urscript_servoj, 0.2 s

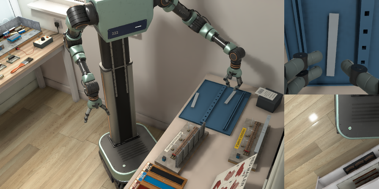R joints -49 1 107 0 -58 -90, 99 -240 769, 0 0 -100, -1 100 0, 126, tips 0 -75 146, 12 74 147, -12 74 147. L joints -3 48 73 49 -75 14, 382 567 882, 2 1 -100, -89 -46 -2, 25, tips 0 21 145, 12 -20 146, -12 -20 146. Torso joints 881. Base. Camera 1540 -603 2139, -70 33 -64, 46 89 -4
servoj([-0.8535, 0.0103, 1.8617, 0.0055, -1.0114, -1.5749]) # right
rq_move(0) # right
set_thumb([0.000, -0.075, 0.146]) # right
set_index([0.012, 0.074, 0.147]) # right
set_middle([-0.012, 0.074, 0.147]) # right
servoj([-0.0470, 0.8307, 1.2719, 0.8601, -1.3074, 0.2519]) # left
rq_move(205) # left
set_thumb([0.000, 0.021, 0.145]) # left
set_index([0.012, -0.020, 0.146]) # left
set_middle([-0.012, -0.020, 0.146]) # left
set_torso([0.881])
set_base([0.000, 0.000, 0.0000])

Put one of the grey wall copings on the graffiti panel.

servoj([-0.8526, 0.0106, 1.8612, 0.0058, -1.0117, -1.5747]) # right
servoj([-0.0473, 0.8324, 1.2619, 0.8616, -1.3012, 0.2443]) # left
rq_move(206) # left
set_base([0.000, 0.000, 0.0002])
